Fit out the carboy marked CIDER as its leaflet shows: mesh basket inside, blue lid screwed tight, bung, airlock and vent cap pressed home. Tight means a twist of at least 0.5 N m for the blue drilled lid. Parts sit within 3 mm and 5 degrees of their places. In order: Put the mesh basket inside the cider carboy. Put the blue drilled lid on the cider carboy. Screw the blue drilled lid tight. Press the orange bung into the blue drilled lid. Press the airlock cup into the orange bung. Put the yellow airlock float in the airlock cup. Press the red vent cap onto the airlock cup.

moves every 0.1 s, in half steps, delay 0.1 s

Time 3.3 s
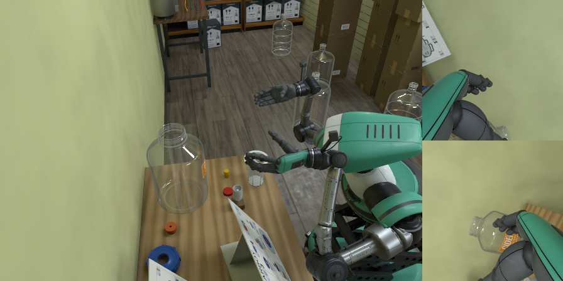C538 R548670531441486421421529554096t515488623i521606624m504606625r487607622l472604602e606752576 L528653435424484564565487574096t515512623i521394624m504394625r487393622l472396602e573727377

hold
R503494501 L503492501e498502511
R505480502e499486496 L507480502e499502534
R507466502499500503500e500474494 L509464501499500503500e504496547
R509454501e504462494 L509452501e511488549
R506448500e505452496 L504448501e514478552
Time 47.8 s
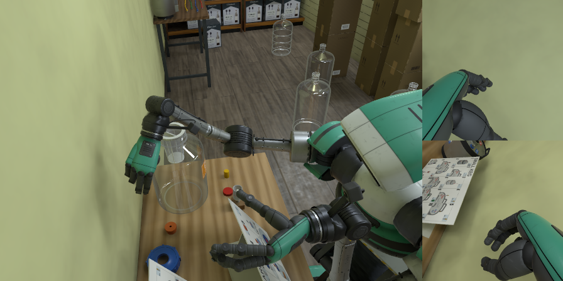C538 R445655401466594504489500401016t515531625i524564626m507562626r490540566l478539560e513665455 L502615338409484539541487590096t515512623i521394624m504394625r487393622l472396602e570704338

Rt499448481i497543484m497555483r495577538l490561540
Rt500468482i497525486r497577513l490585507
Rt501486489i497511492m499517489r501552492l493566485
Rr502522490l499528483
Rt501498498r502509494l501507494
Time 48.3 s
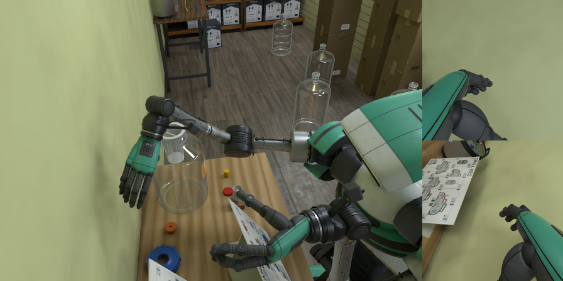C538 R445655401466594504489500401096t514466608i521628609m504628610r486622610l469617592e513665455 L502615338409484539541487590096t515512623i521394624m504394625r487393622l472396602e570704338

R500506502t500501501i500498501m500499501r501502499l501502498
R499520504500502498500l501502499
R497542506499504496500t500501501l500501499
R495564507499506492500
R492584511500508490500
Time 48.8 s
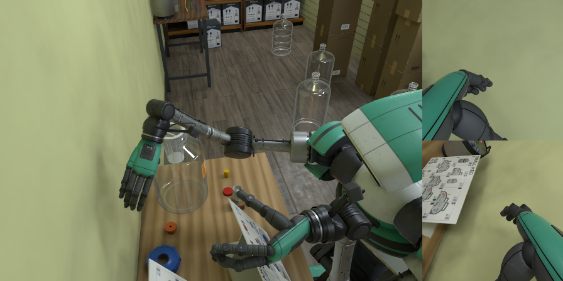C538 R445660402467594504487500401096t515465608i521628608m504629609r488629606l470623586e513669457 L502615338409484539541487590096t515512623i521394624m504394625r487393622l472396602e570704338

R492596513500510490500
R493602515500510490500
R493602515498510489500
R492602513498510489500
R492602513498510489500
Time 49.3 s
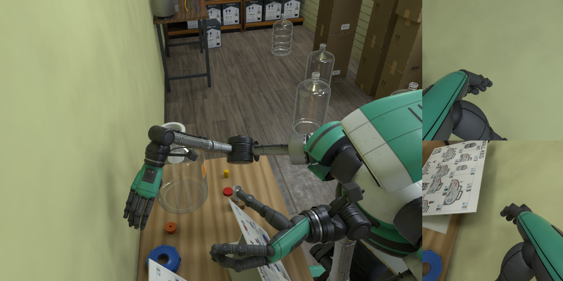C538 R443686405477597505479500402096t515465608i521628608m504629610r488629606l470624585e515683464 L502615338409484539541487590096t515512623i521394624m504394625r487393622l472396602e570704338

R492602513498510489500
R494602513498510489500e516536523
R494604513498510489500
R492604513498510489500
R492604511496508489500
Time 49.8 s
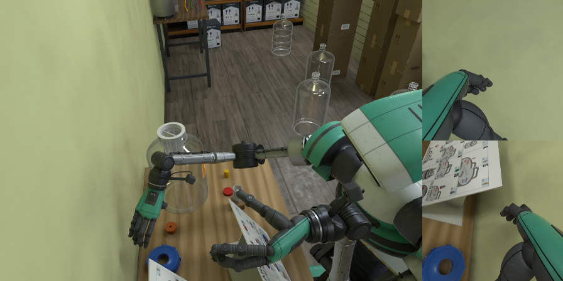C538 R442714409487599504470500405096t515465608i521628608m504629610r488629606l470624585e520695470 L502615338409484539541487590096t515512623i521394624m504394625r487393622l472396602e570704338

R492602511495510491500
R492600511497510491500
R494598509497510491500
R495584505497508491500
R497562506499506494500
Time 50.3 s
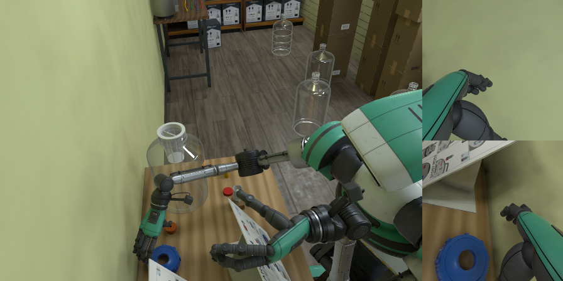C538 R440742411497600501462500408096t515465608i521628608m504629610r488629606l470624585e524704469 L502615338409484539541487590096t515512623i521394624m504394625r487393622l472396602e570704338

R500538502
R500520502500502500500
hold
R500500500
hold
